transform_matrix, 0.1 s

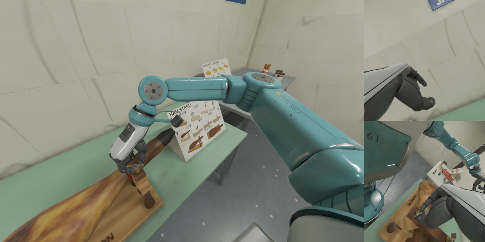R 385 -22 298, 0 -1 -100, -28 96 -1, 4, tips 14 33 123, 16 60 125, 7 44 64. L 566 378 388, 63 -12 -77, -75 -36 -55, 22, tips 15 -21 124, 15 -73 126, 7 -44 74. Base. Head -28 37. Camera 143 -42 617, 70 -38 -60, -48 -88 0
right matrix: -0.959 -0.282 0.000 0.385 -0.282 0.959 -0.009 -0.022 0.002 -0.009 -1.000 0.298; gripper: 0.004; thumb: 0.014 0.033 0.123; index: 0.016 0.060 0.125; middle: 0.007 0.044 0.064
left matrix: 0.205 -0.752 0.626 0.566 -0.926 -0.356 -0.124 0.378 0.316 -0.555 -0.770 0.388; gripper: 0.022; thumb: 0.015 -0.021 0.124; index: 0.015 -0.073 0.126; middle: 0.007 -0.044 0.074
base: 0.000 0.000 0.000
head: -0.497 0.650

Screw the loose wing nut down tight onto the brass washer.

right matrix: -0.996 0.089 -0.004 0.388 0.089 0.996 0.004 -0.023 0.005 0.003 -1.000 0.296; gripper: 0.000; thumb: 0.017 0.041 0.121; index: 0.017 0.052 0.123; middle: 0.007 0.045 0.063
left matrix: 0.206 -0.753 0.625 0.567 -0.926 -0.356 -0.123 0.379 0.315 -0.553 -0.771 0.387; gripper: 0.021; thumb: 0.015 -0.022 0.124; index: 0.014 -0.073 0.126; middle: 0.006 -0.044 0.074
